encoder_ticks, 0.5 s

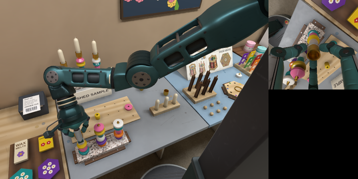R joints -82 43 45 34 -108 62, 91 484 157, 1 0 -100, 91 41 1, 32, tips 0 -24 152, 21 12 152, -21 12 152. Torso joints 827. Base. Camera -283 315 730, 73 -7 -68, -7 -100 3
1117,2533,2560,2440,818,2758,32,0,-24,152,21,12,152,-21,12,152,827,0,0,2048

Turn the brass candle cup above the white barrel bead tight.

1120,2525,2576,2447,828,2784,24,0,-19,152,18,10,152,-17,10,152,827,0,0,2048
